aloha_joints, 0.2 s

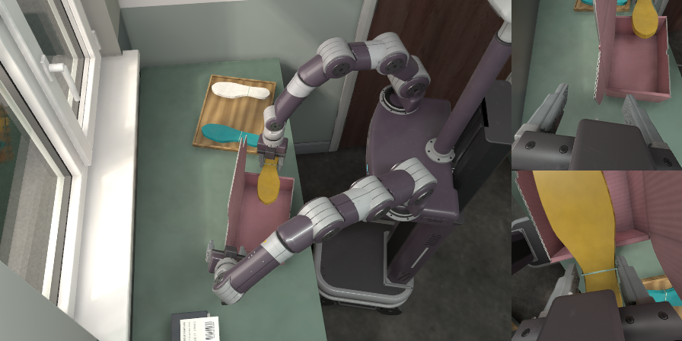R joints -23 39 30 80 14 28 -75, 456 8 137, 0 12 -99, 100 -7 -1, 55. L joints 39 73 -10 59 -138 -84 32, 540 384 252, 19 -70 -68, -97 -2 -25, 80. Torso joints 804. Base. Camera 385 894 1541, 7 -52 -85, -99 -15 0
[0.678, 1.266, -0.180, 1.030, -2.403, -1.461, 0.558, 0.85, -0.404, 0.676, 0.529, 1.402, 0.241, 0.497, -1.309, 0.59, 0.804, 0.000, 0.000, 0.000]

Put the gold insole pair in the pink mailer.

[0.678, 1.280, -0.184, 1.007, -2.403, -1.479, 0.540, 0.85, -0.509, 0.756, 0.477, 1.308, 0.224, 0.548, -1.212, 0.47, 0.804, 0.000, 0.000, 0.000]
